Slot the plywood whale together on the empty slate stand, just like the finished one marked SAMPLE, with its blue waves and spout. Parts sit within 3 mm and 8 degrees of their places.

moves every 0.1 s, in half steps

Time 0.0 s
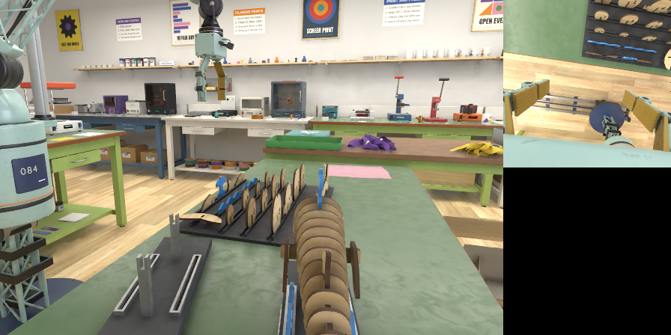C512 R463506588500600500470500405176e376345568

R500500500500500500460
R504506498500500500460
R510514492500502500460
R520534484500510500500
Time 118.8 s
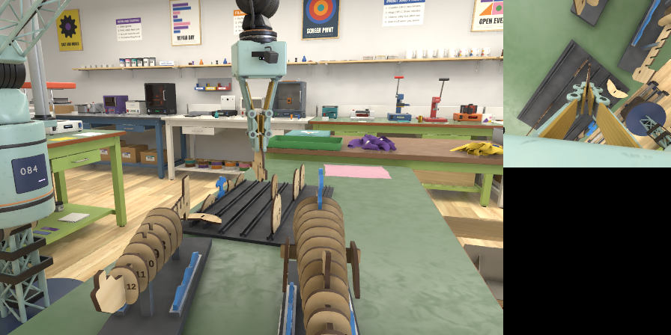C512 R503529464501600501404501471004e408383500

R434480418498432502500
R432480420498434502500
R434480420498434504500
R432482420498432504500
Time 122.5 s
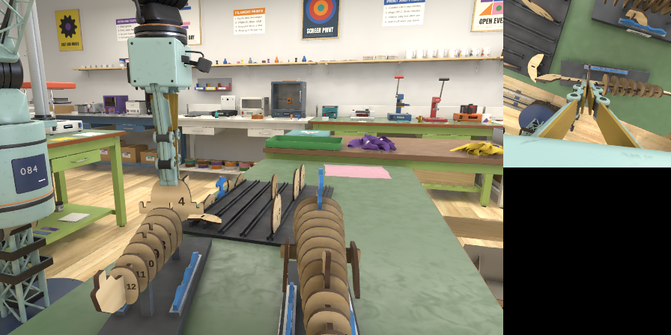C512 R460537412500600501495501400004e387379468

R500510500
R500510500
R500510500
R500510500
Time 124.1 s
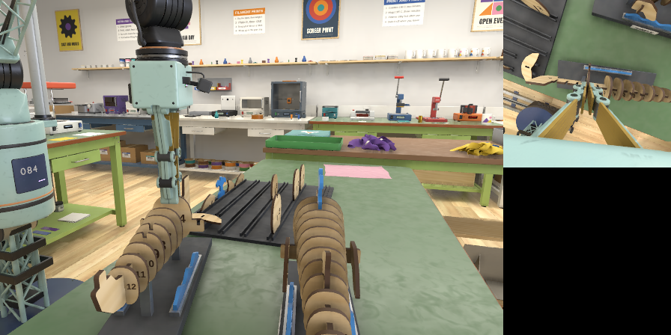C512 R460545412500600501495501400004e390384466

hold
R500500500
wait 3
R500500500500500500510
R500500500500500500507
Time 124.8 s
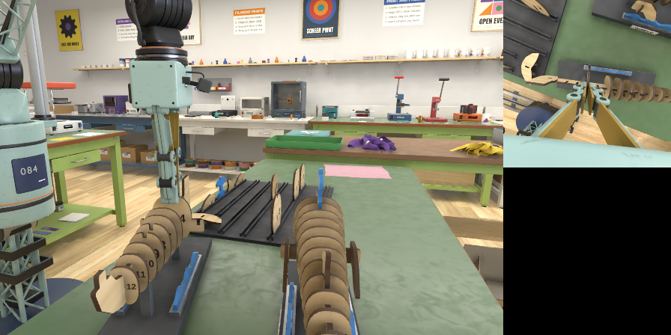C512 R460545412500600501495501400004e389384466

hold
hold
hold
R500492500
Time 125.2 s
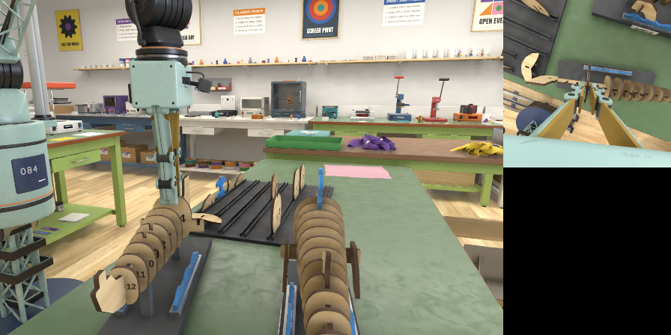C512 R460545412500600501495501400013e389384466

R500480502
R502460506
R502448514
R504448548500506500500
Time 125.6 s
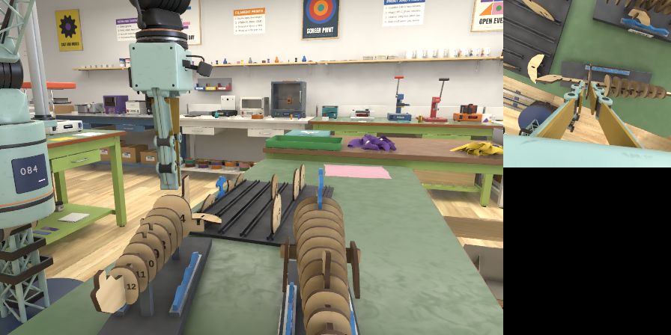C512 R461537415501600501495501400013e387379469

R508456586498514498509
R510476606494530498500
R508494606492546496500
R510508596492554494500
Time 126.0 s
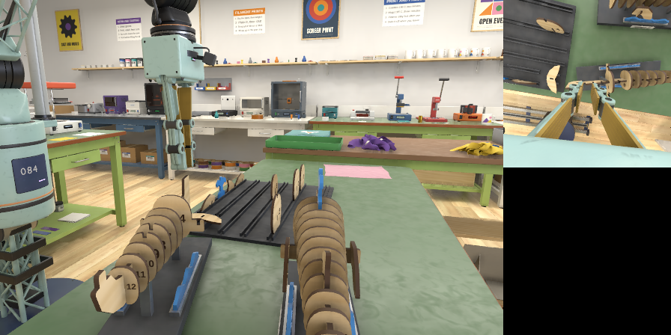C512 R462532433503600496475497403022e386368483

R508512584492552494500
R508512576494550494500
R506512572494548494500
R506510570494546494500
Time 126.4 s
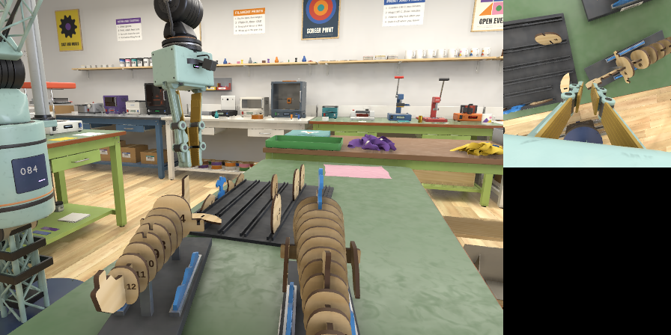C512 R464535452505599487437493422022e388364496

R506510570494546494500
R506512568494546496500
R506512566492544496500
R506512566492544496500
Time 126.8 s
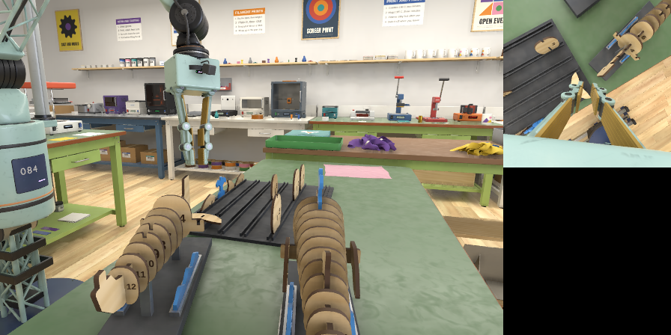C512 R465538466504598479415492448022e392363507

R506512568492546494500
R506512572492548494500
R506514574492548494500
R508514576492550494500
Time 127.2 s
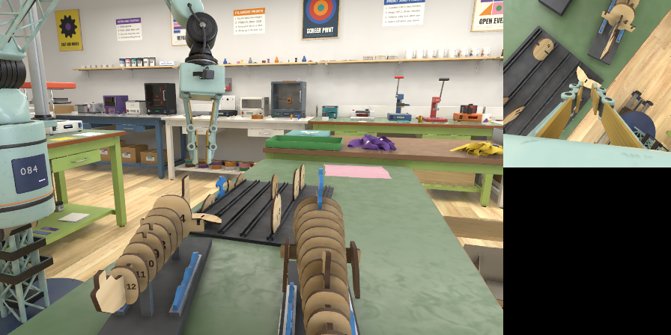C512 R467540481500596472402495481022e397364519

R508514580492552494500
R508518586492554494500
R508532598492556494500
R506552602492550494500
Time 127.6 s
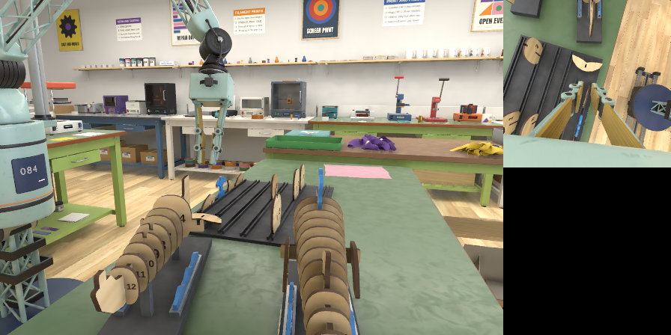C512 R468544498494595468401499516022e404369533

R504574582494532496500
R500584550498514498500
R496580518
R494564498
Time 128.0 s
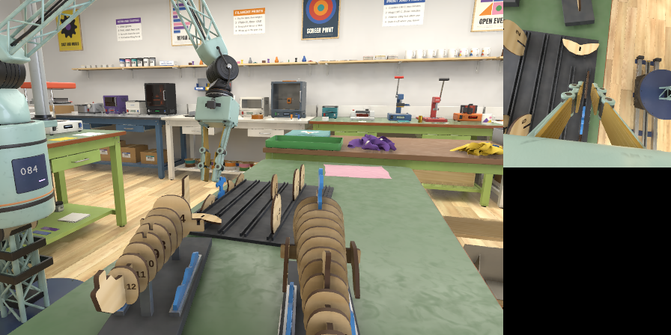C512 R468562510490593465405501531022e415381542

R496540490
R498524490
R498510494
hold
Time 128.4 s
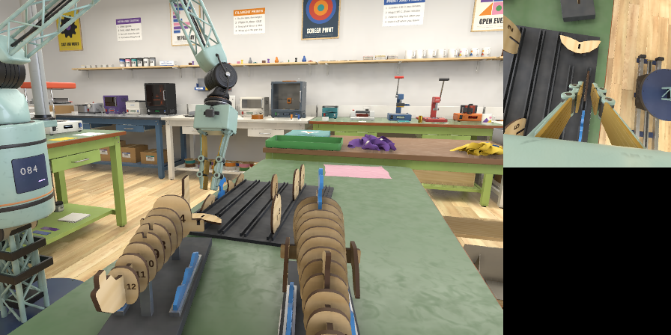C512 R468567508490594466405501531022e418385540

hold
hold
R500506498
R500514494
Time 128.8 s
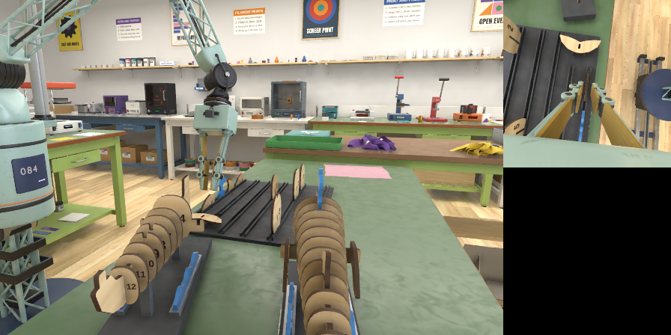C512 R468567508491594467405502531022e418385540

R498524492
R498530490
R498532488
R498530488
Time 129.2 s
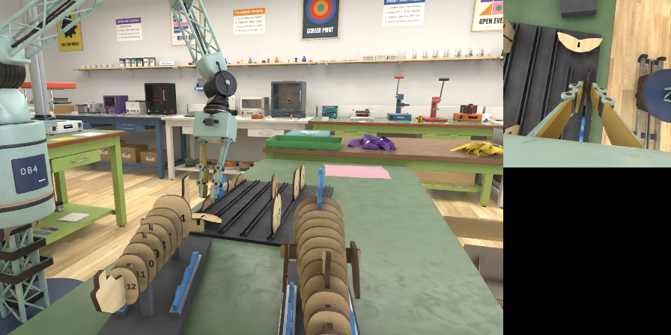C512 R467574506490594467405501531022e420389538

R498520492
R498512496502500500478
hold
R500502498500500500500
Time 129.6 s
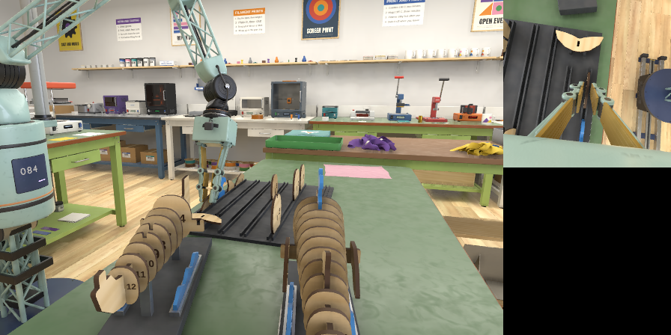C512 R467576505490594467405501531013e422391537

R500500500
hold
R500500500
R500498500
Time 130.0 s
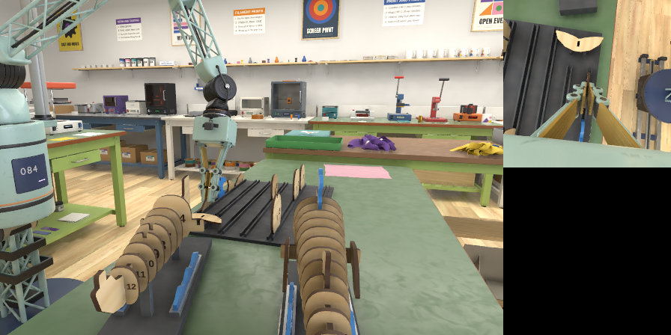C512 R467576505490594467405501531005e422391537

R500488500
R500472500
R500446500
R500422496
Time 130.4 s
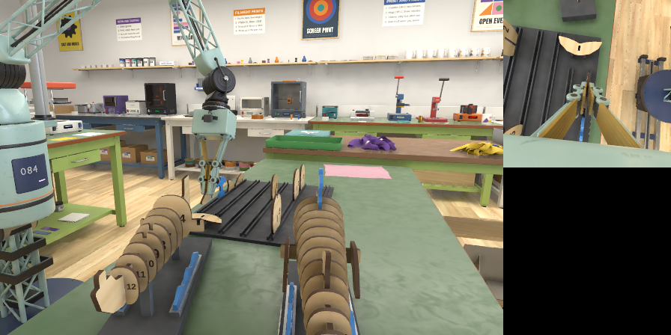C512 R467570505491594467405502531005e419387537

R500404478
R502402454502500502500
R506416420504498502500
R508436396508494502500
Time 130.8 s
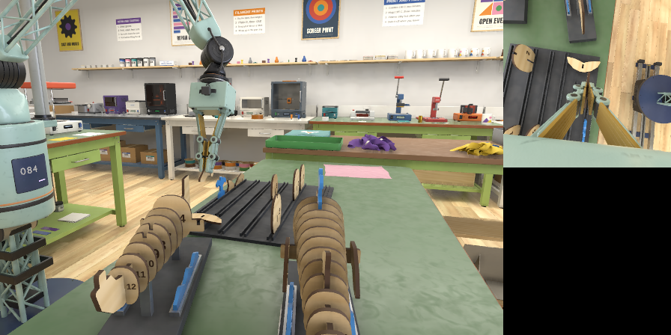C512 R467550496492594468404502530005e408373531

R508458378512492500500
R508468374514490498500
R510472372514488496500
R510474372514486496500
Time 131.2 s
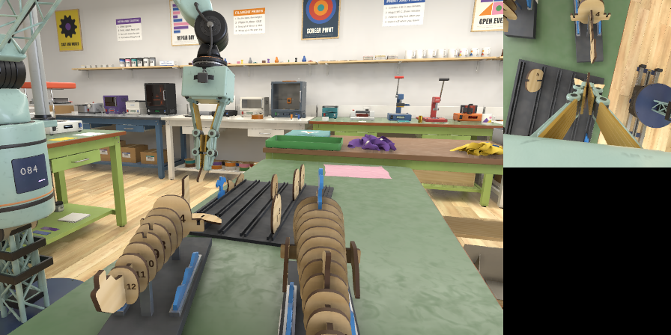C512 R469543470494597478403499523005e401371511

R508474372514486496500
R506474372514488496500
R508474374514488496500
R508476374514488496500
